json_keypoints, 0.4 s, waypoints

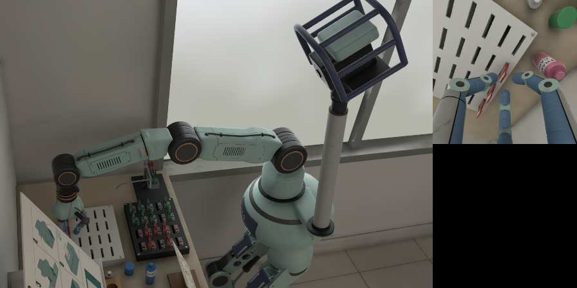R 682 30 84, 0 1 -100, 100 0 0, 26, tips 0 -21 147, 18 11 146, -18 11 147. Base. Camera 751 1260 1383, -31 -74 -60, -95 30 12
{"arm": {"points": [681.3, 29.1, 203.8, 658.6, 30.2, 83.7, 705.1, 30.0, 83.9], "thumb": [0.0, -21.2, 146.5], "index": [18.3, 10.9, 146.3], "middle": [-18.3, 10.8, 146.6]}, "base": [0.0, 0.0, 0.000]}

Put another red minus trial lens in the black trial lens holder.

{"arm": {"points": [681.7, 29.9, 186.3, 664.2, 30.0, 66.2, 700.4, 29.8, 66.4], "thumb": [0.0, -16.2, 146.5], "index": [14.3, 8.9, 146.3], "middle": [-14.3, 7.7, 146.6]}, "base": [-0.1, -0.2, 0.000]}
